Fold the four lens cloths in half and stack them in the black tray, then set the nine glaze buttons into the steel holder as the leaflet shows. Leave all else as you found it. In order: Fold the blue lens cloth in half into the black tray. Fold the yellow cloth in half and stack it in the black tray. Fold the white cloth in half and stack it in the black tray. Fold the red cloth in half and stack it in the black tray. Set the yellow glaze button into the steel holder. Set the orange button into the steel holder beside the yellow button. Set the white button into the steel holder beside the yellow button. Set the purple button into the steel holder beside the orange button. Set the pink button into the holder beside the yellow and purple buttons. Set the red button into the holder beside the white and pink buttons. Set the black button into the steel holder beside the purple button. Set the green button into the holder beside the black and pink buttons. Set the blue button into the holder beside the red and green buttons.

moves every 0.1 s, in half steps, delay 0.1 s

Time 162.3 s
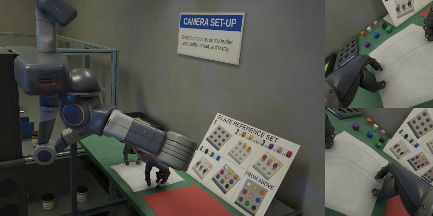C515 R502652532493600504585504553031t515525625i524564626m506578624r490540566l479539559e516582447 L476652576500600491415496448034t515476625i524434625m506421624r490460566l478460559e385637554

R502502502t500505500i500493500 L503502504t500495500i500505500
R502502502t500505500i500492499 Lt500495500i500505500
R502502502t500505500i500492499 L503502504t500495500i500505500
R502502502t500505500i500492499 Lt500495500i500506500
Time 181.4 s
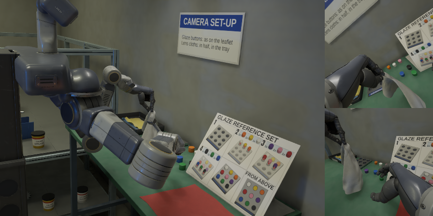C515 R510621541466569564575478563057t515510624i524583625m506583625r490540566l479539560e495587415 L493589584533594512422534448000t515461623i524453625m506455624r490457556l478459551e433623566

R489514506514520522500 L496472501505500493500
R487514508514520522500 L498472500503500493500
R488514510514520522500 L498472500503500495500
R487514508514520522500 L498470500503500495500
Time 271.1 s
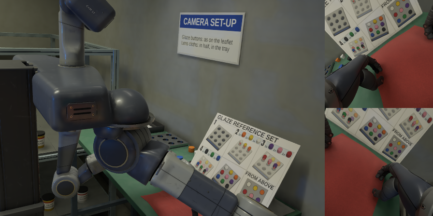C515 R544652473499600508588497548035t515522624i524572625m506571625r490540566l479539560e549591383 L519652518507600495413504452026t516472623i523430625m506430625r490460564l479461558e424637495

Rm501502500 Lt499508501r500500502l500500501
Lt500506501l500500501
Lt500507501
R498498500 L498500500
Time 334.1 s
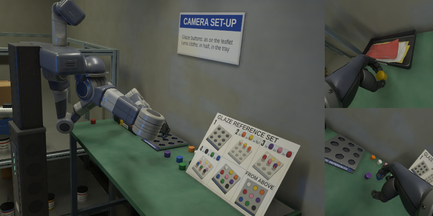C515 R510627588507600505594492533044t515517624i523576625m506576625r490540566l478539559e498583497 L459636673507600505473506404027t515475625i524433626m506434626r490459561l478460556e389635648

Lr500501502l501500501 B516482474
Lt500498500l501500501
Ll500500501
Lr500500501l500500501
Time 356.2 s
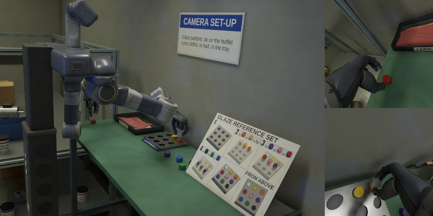C515 R531638650508600504597494476026t515525624i523567625m507566625r490541558l478541553e506587578 L400639716507600504477506403043t515482625i524424626m506424626r490460566l478461560e391637629

R460498562
R462504562
R465510555
R471516544
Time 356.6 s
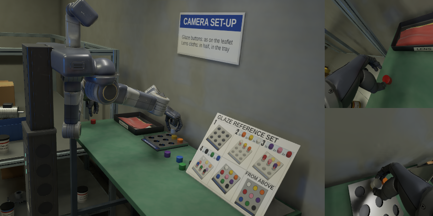C515 R523639664507600504597494476026t515525624i523567625m507566625r490541558l478541553e495585592 L400639716507600504477506403043t515482625i524424626m506424626r490460566l478461560e391637629

R481522530
R489522516
R495512505
hold
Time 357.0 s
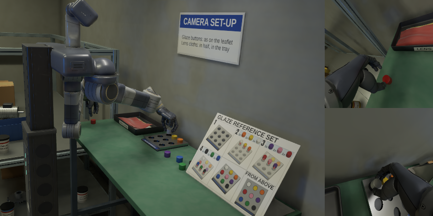C515 R519644671508600504597494476026t515525624i523567625m507566625r490541558l478541553e489585597 L400639716507600504477506403043t515482625i524424626m506424626r490460566l478461560e391637629

hold
hold
R499500494
R497502492
hold
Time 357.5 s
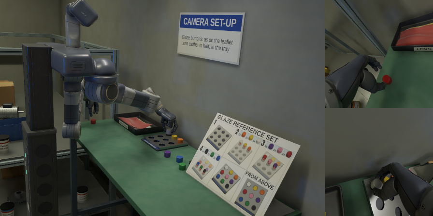C515 R519644670508600504597494476026t515525624i523567625m507566625r490541558l478541553e489586596 L400639716507600504477506403043t515482625i524424626m506424626r490460566l478461560e391637629

R499500496
hold
hold
R498504498
R498508498
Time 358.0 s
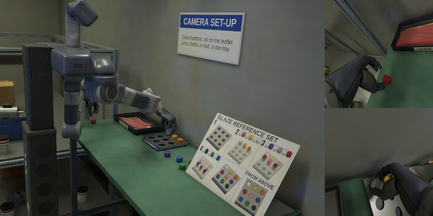C515 R519645670508600504597494476026t515525624i523567625m507566625r490541558l478541553e489586596 L400639716507600504477506403043t515482625i524424626m506424626r490460566l478461560e391637629

R498510498
R500508498
hold
hold
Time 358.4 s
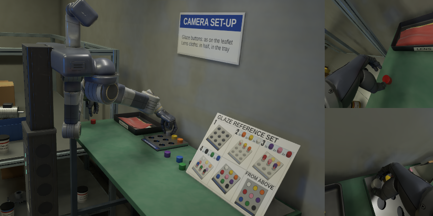C515 R519647671508600504597494476026t515525624i523567625m507566625r490541558l478541553e488587597 L400639716507600504477506403043t515482625i524424626m506424626r490460566l478461560e391637629

hold
Rt501503500i500498500m500498500
Rt501500500i500499500m500499500
Rt500499500i500502500m500502500
Rt500497500i500503500m500503500
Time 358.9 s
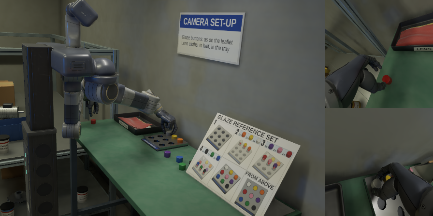C515 R519647671508600504597494476028t516524624i524567626m507566626r490541558l478541553e488587596 L400639716507600504477506403043t515482625i524424626m506424626r490460566l478461560e391637629

Rt500496500i500505500m500504500
Ri500505500m500506500r500500502l500500502
hold
Rr500499506l501497503
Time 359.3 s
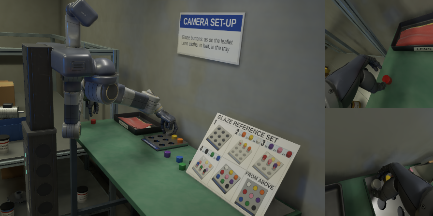C515 R519647671508600504597494476037t515520624i524573626m507573626r490541559l478541554e488587597 L400639716507600504477506403043t515482625i524424626m506424626r490460566l478461560e391637629

Rl501498503
Rr500499505l500499504
Rr500500502
Rr500500502l500500502
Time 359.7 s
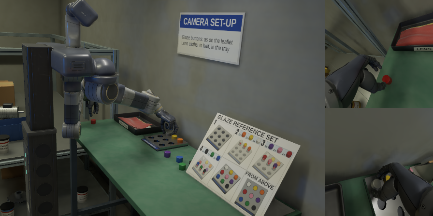C515 R519647671508600504597494476039t515520624i524573626m507574626r490540565l478539559e488587597 L400639716507600504477506403043t515482625i524424626m506424626r490460566l478461560e391637629

hold
hold
R499488496t500499500i500501500m500501500
R499476494t500498500i500502500m500502500
R499468482i500502500e526488485
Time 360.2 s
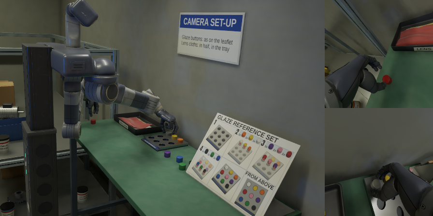C515 R519645670508600504597494476040t515519624i524574626m507575626r490540566l478539559e489586596 L400639716507600504477506403043t515482625i524424626m506424626r490460566l478461560e391637629

R498468464
R499478447
R498492435
R497498429
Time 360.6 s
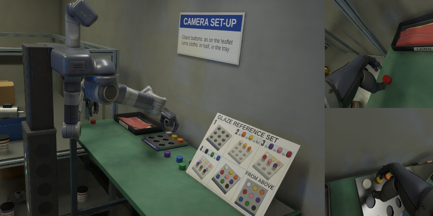C515 R518640660508600505597494476042t515518624i524576626m507576626r490540566l478539559e499587587 L400639716507600504477506403043t515482625i524424626m506424626r490460566l478461560e391637629

R498498431
R496500432e532514443
R495500430e530510444
R497500429498498500500
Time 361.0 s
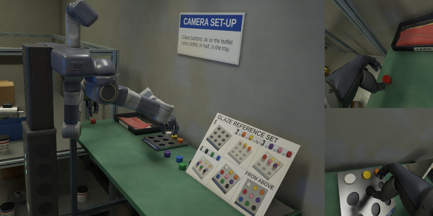C515 R517640646508600505597493476042t515518624i524576626m507576626r490540566l478539559e507591574 L400639716507600504477506403043t515482625i524424626m506424626r490460566l478461560e391637629

R497498429
R497498429
R497500429
R498500431e514510441
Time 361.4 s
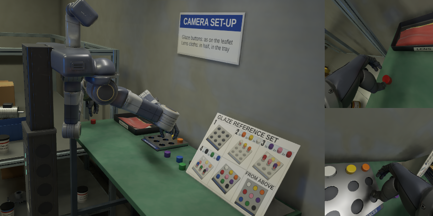C515 R517640630508600504597493477042t515518624i524576626m507576626r490540566l478539559e511595560 L400639716507600504477506403043t515482625i524424626m506424626r490460566l478461560e391637629

R497502429e513508439
R495504430e509510437
R495506430e505510436
R496508434e501510437
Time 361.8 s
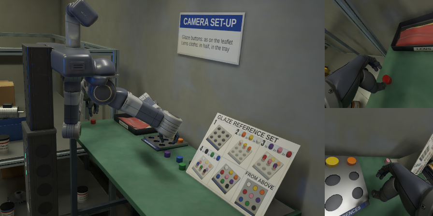C515 R516641615508600504597493477042t515518624i524576626m507576626r490540566l478539559e512597546 L400639716507600504477506403043t515482625i524424626m506424626r490460566l478461560e391637629

R497512438e499510439
R497524450e495512450
R497534462e493512461
R498534478
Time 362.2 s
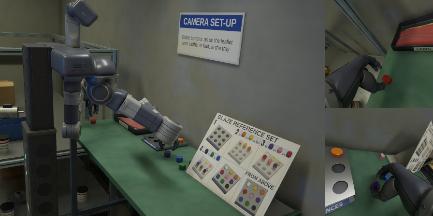C515 R516646604508600504597494477042t515518624i524576626m507576626r490540566l478539559e511599535 L400639716507600504477506403043t515482625i524424626m506424626r490460566l478461560e391637629

R501526492
R500514498
hold
R498500500
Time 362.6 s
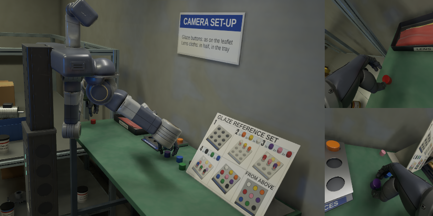C515 R516650603508600504597493477042t515518624i524576626m507576626r490540566l478539559e511601534 L400639716507600504477506403043t515482625i524424626m506424626r490460566l478461560e391637629

hold
Rt500502500i500498500m500499500
hold
R498498500t500505500i500495500m500495500
Rt500505500i500494500m500494500
R500500500t500505500i500494500m500494500
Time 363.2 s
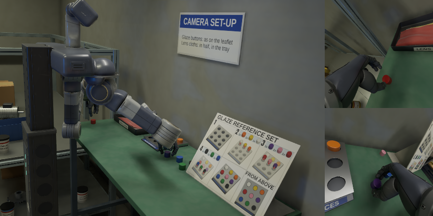C515 R516650604508600504597493477033t515522624i524571626m507571626r490540566l478539559e511601534 L400639716507600504477506403043t515482625i524424626m506424626r490460566l478461560e391637629

Rt500504500i500495500m500495500
Rt500501500i500498500m500499500
Rt500505499i500497499m500497499r500500499l500501499
Rt500507498i500496498r500500497l501500497
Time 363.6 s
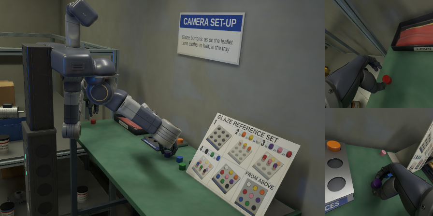C515 R516650604508600504597493477027t516525625i524567626m507568626r490540566l478539559e511601534 L400639716507600504477506403043t515482625i524424626m506424626r490460566l478461560e391637629

Ri500496499m500496499l501501497
Rt500506499r500500497
R498498498r500500497l500500498
Ri499496499l500500498
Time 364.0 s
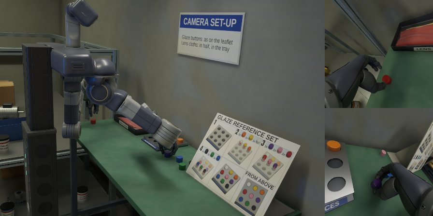C515 R516650604508600504597493477026t515525624i524566625m507567625r490540562l479540556e511601534 L400639716507600504477506403043t515482625i524424626m506424626r490460566l478461560e391637629

Rt501507499r500500497l500500498
Rl500501498
R500494498r499501498
R500488498l500501499
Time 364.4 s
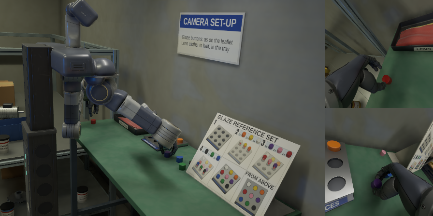C515 R516649604508600504597493477026t515525624i524566625m507567625r490540559l479540553e511601534 L400639716507600504477506403043t515482625i524424626m506424626r490460566l478461560e391637629

R498478502r500501499l500501499
R499466508
R501466518502500502500r500501499
R503474530e508486531
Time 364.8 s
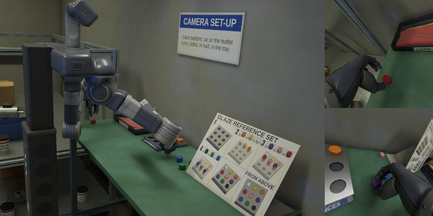C515 R516644606507600505597494477026t515525624i524566625m507567625r490541558l478541552e512599537 L400639716507600504477506403043t515482625i524424626m506424625r490460566l478461560e391637629

R505484540e507486541
R508492543
R506498546
R507498548
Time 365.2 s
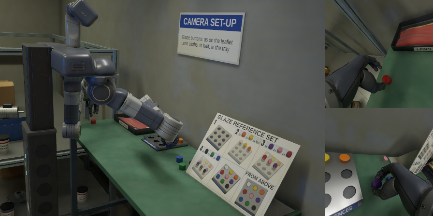C515 R518642616507600505597495477026t515525624i524566625m507567625r490542558l478541552e512597546 L400639716507600504477506403043t515482625i524424626m506424626r490460566l478461560e391637629

R507498550
R507498552
R505498552e497486549
R505498550
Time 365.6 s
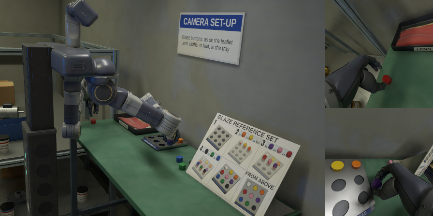C515 R520642627507600505597495477026t515525624i524566625m507567625r490542558l478541552e512595556 L400639716507600504477506403043t515482625i524424626m506424626r490460566l478461560e391637629

R506498546
R505502540
R504506532
R504508522
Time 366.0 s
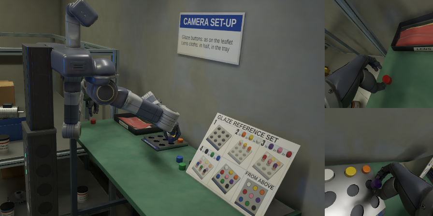C515 R521642637507600505597495477026t515525624i524566625m507567625r490542558l478541552e510594564 L400639716507600504477506403043t515482625i524424626m506424626r490460566l478461560e391637629

R502506510
hold
hold
hold
R500502498
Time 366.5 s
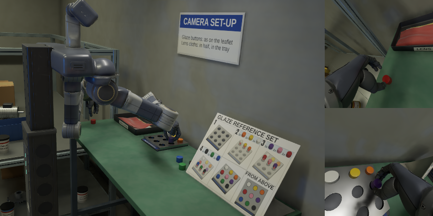C515 R521643638507600505597494477026t515525624i524566625m507567625r490542558l478541552e509594566 L400639716507600504477506403043t515482625i524424626m506424626r490460566l478461560e390637629

R500504498
R498504498
R497506496
R499506496
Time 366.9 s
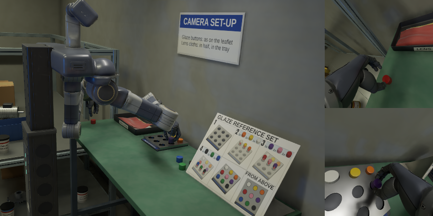C515 R521644638507600505597494477026t515525624i524566625m507567625r490542558l478541552e509595566 L400639716507600504477506403043t515482625i524424626m506424626r490460566l478461560e390637629

R500506498
R500506498t502508498
R500508498
hold
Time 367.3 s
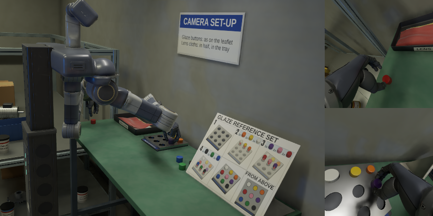C515 R521646638507600505597494477025t516526624i524566625m507567625r490542558l478541552e508596565 L400639716507600504477506403043t515482625i524424626m506424626r490460566l478461560e391637629

hold
hold
Rt500504499i500498499m500498499
Rt499500500i500499500m500499500
Rt500499500i500502500m500502500
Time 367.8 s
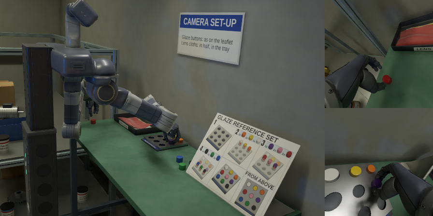C515 R521647638507600505597494477026t516525624i524567625m507567625r490542558l478541552e508596565 L400639716507600504477506403043t515482625i524424626m506424626r490460566l478461560e391637629

Rt500497500i500503500m500503500
Rt500496500i500504500m500504500
Rt500496500i500505500m500506500r500500502l500500502
Rm500504500r500499504l500499504
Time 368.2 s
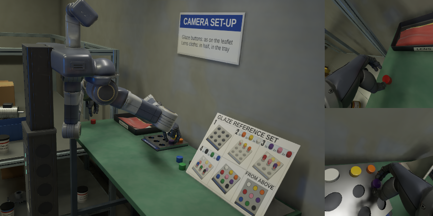C515 R521647638507600505597494477033t516522624i524570625m507570626r490542558l478541552e508596565 L400639716507600504477506403043t515482625i524424626m506424626r490460566l478461560e391637629

Rt499499500
Rr500500503l501498503
Rr500500503l501499503
Rl501499503
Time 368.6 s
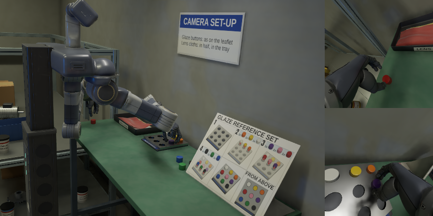C515 R521647638507600505597494477038t515520624i524573625m507574626r490541562l479540557e508596565 L400639716507600504477506403043t515482625i524424626m506424625r490460566l478461560e391637629

Rr500500502l500500502
Rr500500502
hold
Rr500499501
R498494498t500499500i500501500m500501500
R498482498
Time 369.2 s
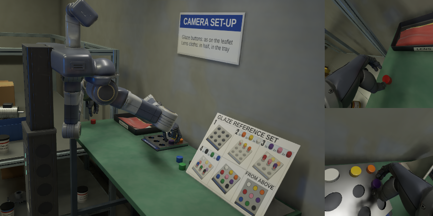C515 R521647638507600505597494477038t515520624i524573625m507574626r490540566l479539559e508596565 L400639716507600504477506403043t515482625i524424626m506424626r490460566l478461560e391637629

R505472493t500498500i500502500m500502500e510482498
R517468481
R529474468t500498500i500502500
R540486460t500499500
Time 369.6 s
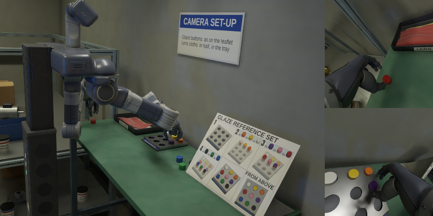C515 R524641636507600505597494477042t515518624i524575625m507576626r490540566l479539559e511593562 L400639716507600504477506403043t515482625i524424626m506424626r490460566l478461560e391637629

R547496457
R549500455e514496453
R551500454500502498500e514492453
R551498454
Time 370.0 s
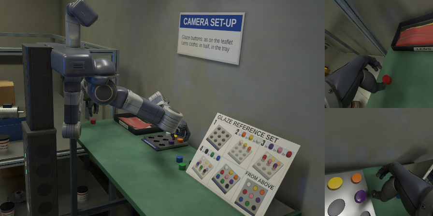C515 R534640627507600505597494477043t515518624i524576625m507576626r490540566l479539559e514592551 L400639716507600504477506403043t515482625i524424626m506424626r490460566l478461560e391637629

R551500454
R551500454
R548502453
R546502449e504492455
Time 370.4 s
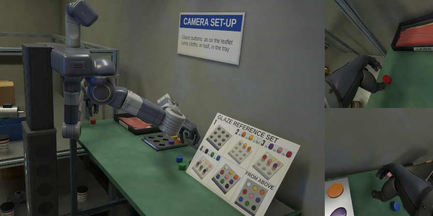C515 R545640617507600505597494476043t515518624i524576625m507576626r490540566l479539559e515592541 L400639716507600504477506403043t515482625i524424626m506424626r490460566l478461560e391637629

R543502447
R543500447
R541504448
R542506452
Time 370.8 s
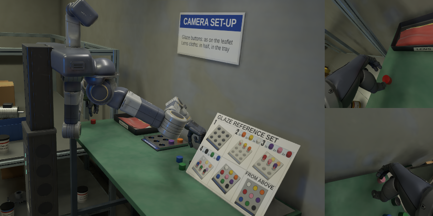C515 R555641606508600505597494476043t515518624i524576625m507576626r490540566l479539559e515591530 L400639716507600504477506403043t515482625i524424626m506424626r490460566l478461560e391637629

R537516459e497498470
R529530468
R517534481
R505530493
